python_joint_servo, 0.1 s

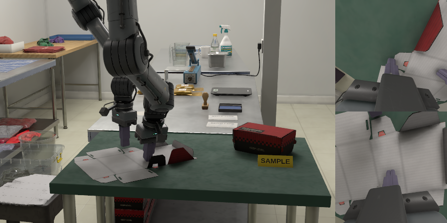R joints -12 19 -36 85 -30 -45 -18, 229 -69 17, 4 32 -95, 99 -11 0, 0. L joints 39 22 -107 83 -42 -41 139, 238 92 22, 0 0 -100, -2 -100 0, 0. Torso joints 662. Base. Camera -600 -1349 551, 56 79 -24, 81 -58 -1
right.servo_j([-0.207, 0.332, -0.630, 1.481, -0.524, -0.788, -0.318])
right.gripper.move(0.000)
left.servo_j([0.683, 0.389, -1.873, 1.447, -0.740, -0.715, 2.424])
left.gripper.move(0.000)
torso.move(0.662)
base.move(0.000, 0.000, 0.000)

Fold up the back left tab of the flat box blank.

right.servo_j([-0.203, 0.329, -0.634, 1.468, -0.516, -0.781, -0.324])
right.gripper.move(0.005)
left.servo_j([0.672, 0.377, -1.869, 1.412, -0.755, -0.718, 2.424])
